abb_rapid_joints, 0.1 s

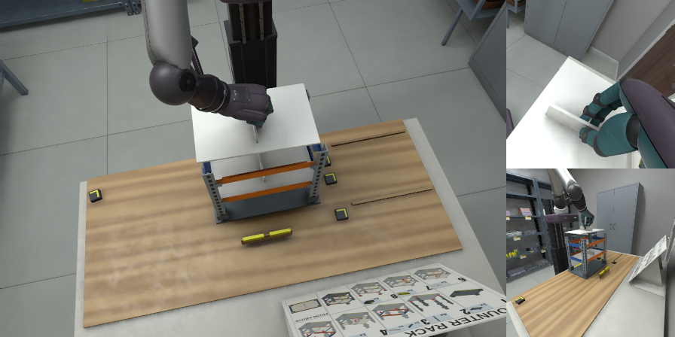R joints 40 50 21 91 20 68 -120, 455 -85 348, -18 7 -98, 3 100 6, 0, tips 15 39 124, 23 55 125, 6 54 125, -10 42 56, -22 42 51. Torso joints 973. Base. Camera 930 -140 992, -47 4 -88, 19 98 -5
MoveAbsJ [40.3,49.5,20.7,91.1,19.5,67.7,-119.9], vmax, fine, tool0;
g_MoveTo 0.2;
Set_thumb [14.9,39.3,123.8];
Set_index [23.3,54.6,124.9];
Set_middle [6.0,54.4,125.3];
Set_ring [-9.7,42.3,56.1];
Set_little [-21.9,41.6,51.0];
Set_torso [972.5];
Set_base [0.0,0.0,0.0];

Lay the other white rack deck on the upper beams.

MoveAbsJ [39.1,51.1,20.9,90.4,19.1,67.1,-120.5], vmax, fine, tool0;
g_MoveTo 0.0;
Set_thumb [16.1,52.7,118.7];
Set_index [22.0,48.0,122.2];
Set_middle [5.6,47.8,122.3];
Set_ring [-9.8,42.1,56.1];
Set_little [-21.2,40.8,51.8];
